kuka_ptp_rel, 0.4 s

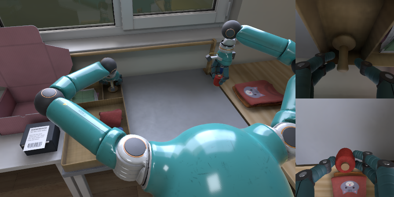R joints -37 138 99 98 113 -103 56, 475 -229 164, -1 -1 -100, 100 -1 -1, 32, tips 0 -25 146, 12 24 146, -12 24 146. L joints 126 81 -87 101 -109 61 147, 687 269 67, 60 0 -80, 0 100 0, 38, tips 0 28 145, 12 -27 146, -12 -27 146. Torso joints 264. Base. Camera -226 253 721, 74 -15 -65, -20 -98 0

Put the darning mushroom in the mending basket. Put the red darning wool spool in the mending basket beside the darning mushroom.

R: GRIP(16.7)
L: PTP_REL {A1 0.67, A2 1.09, A3 0.53, A4 1.59, A5 0.48, A6 1.14, A7 0.20}
L: GRIP(41.9)
L: SET_thumb({thumb_x 0.0, thumb_y 1.9, thumb_z 0.0})
L: SET_index({index_x 0.0, index_y -1.9, index_z 0.1})
L: SET_middle({middle_x 0.0, middle_y -1.9, middle_z 0.1})
